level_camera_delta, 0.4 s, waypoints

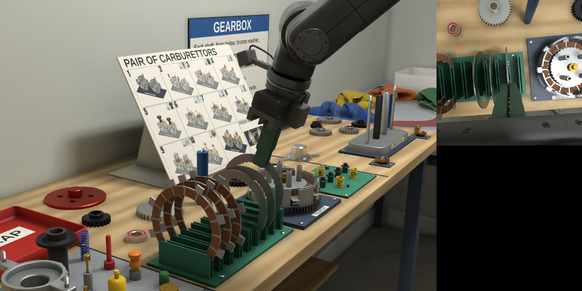R 76 265 923, -25 95 17, 55 0 83, 1. Base. Camera 394, 0 26 97, 100 -1 0

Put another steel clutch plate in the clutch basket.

R503448527474513490499
